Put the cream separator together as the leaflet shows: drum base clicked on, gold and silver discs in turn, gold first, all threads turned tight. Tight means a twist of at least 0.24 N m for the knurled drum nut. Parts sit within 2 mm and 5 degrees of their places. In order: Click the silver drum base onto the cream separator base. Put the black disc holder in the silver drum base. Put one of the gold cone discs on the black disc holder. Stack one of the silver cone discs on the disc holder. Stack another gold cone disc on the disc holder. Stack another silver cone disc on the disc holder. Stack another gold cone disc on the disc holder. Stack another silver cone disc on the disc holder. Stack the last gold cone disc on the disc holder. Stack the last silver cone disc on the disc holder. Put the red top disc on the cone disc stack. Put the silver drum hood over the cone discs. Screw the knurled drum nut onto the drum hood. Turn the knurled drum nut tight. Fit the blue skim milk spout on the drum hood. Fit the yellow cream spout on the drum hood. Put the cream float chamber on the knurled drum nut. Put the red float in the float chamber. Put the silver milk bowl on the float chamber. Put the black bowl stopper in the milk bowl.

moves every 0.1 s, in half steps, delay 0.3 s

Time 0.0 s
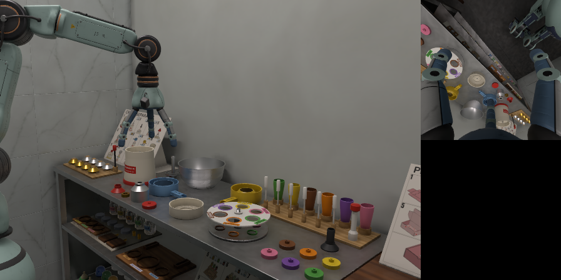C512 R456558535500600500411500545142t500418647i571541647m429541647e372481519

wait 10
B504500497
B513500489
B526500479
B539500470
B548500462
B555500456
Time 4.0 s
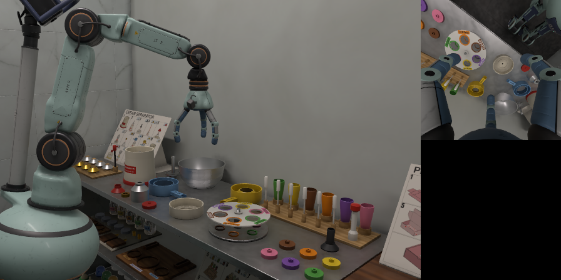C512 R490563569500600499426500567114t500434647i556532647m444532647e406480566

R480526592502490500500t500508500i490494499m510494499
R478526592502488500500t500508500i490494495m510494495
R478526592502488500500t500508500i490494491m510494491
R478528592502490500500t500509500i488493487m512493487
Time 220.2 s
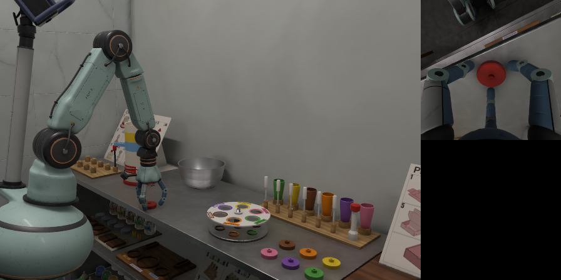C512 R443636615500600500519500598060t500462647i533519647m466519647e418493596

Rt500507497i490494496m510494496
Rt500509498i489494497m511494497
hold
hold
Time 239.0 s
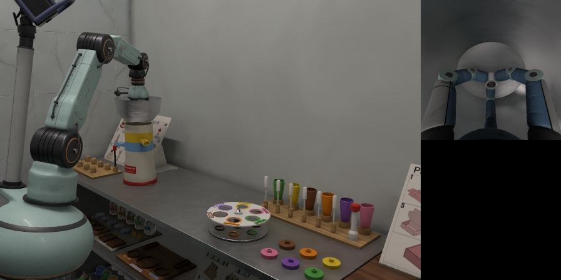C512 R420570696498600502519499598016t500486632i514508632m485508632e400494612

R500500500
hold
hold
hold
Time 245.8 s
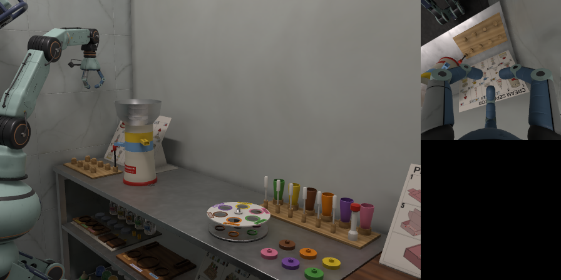C512 R349541759498600502519499598032t500476632i521512633m479512632e329495676

B499507500
hold
hold
hold
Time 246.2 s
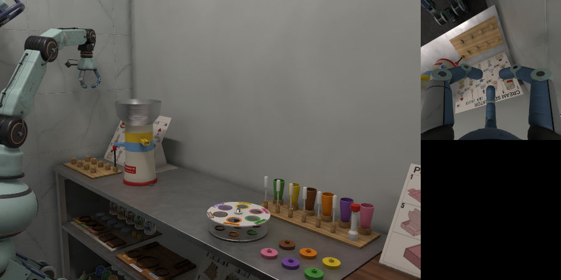C512 R345541763498600502519499598032t500476632i521512633m479512632e325495680

R508510492
R516526484
R530544470
R540562458
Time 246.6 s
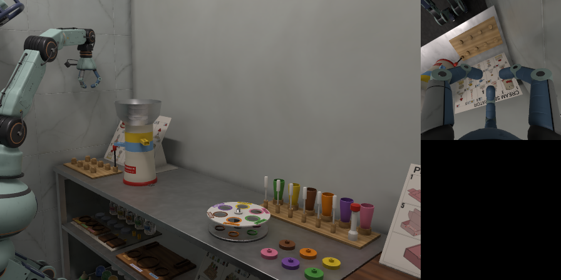C512 R345541763498600502519499598032t500476632i521512633m479512632e325494679

R546570452
R548572450
R548574450498500498500
R550576448
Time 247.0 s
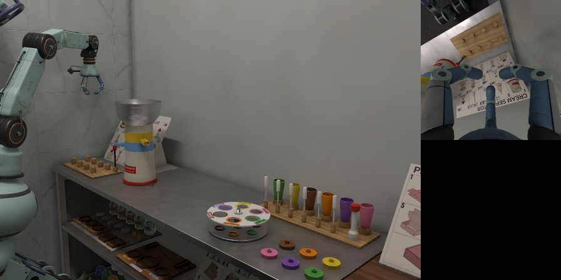C512 R352552756498600502519499598032t500476632i521512633m479512632e327490671

R550576448
R548572450
R548574450
R548572450
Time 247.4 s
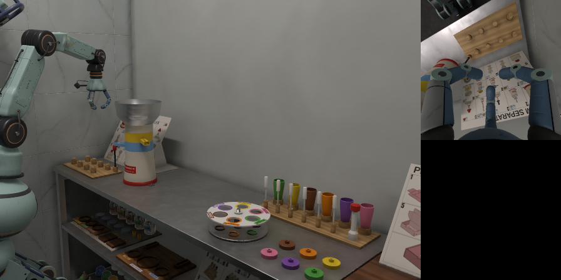C512 R363569745499600501519499598032t500476632i521512633m479512632e329489666

R548572450498500498500
R548572452
R544568458
R536556464
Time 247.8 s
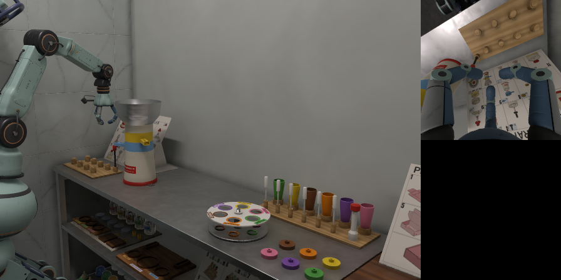C512 R374585734499600501519499598032t500476632i521512633m479512632e333489665

R524538474
R514522482
R508510492
hold
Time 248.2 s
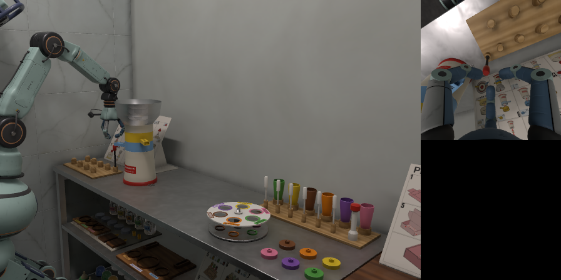C512 R383599725499600500519500598032t500476632i521512633m479512632e338492666

R500502500
hold
R500500500
hold
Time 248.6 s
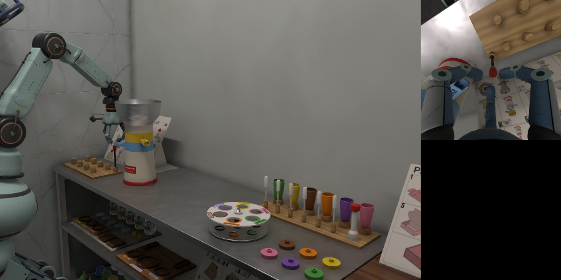C512 R385601723499600500519500598032t500476632i521512633m479512632e339492666

hold
R504510502
R506522506
R504534508
R502540506
R502532502
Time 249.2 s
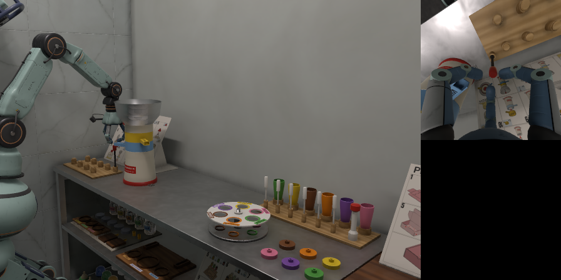C512 R385603724500600500519500598032t500476632i521512633m479512632e340493668

R500520500
R500508500
hold
hold
